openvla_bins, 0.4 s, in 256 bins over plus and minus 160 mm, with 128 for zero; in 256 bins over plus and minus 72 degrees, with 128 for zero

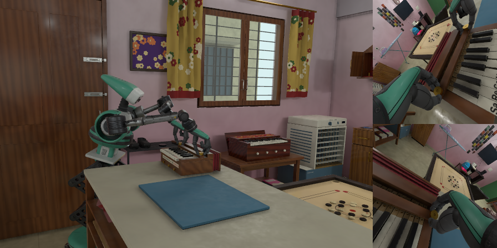R 75 148 1547, -3 99 13, 96 -1 27, 17, tips 15 31 124, 24 61 125, 6 64 125, -10 40 64, -21 39 58. L -34 109 1791, 0 99 13, -98 -3 22, 17, tips 15 -29 124, 24 -62 126, 7 -60 125, -10 -40 63, -22 -39 58. Base. Camera 466, 2 -99 -13

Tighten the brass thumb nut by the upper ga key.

129 127 128 127 206 139 6 128 128 128 128 128 128 128 128 128 128 128 125 129 128 126 128 129 128 128 202 138 5 128 129 128 128 129 128 127 129 128 128 128 125 129 127 126 128 128 128
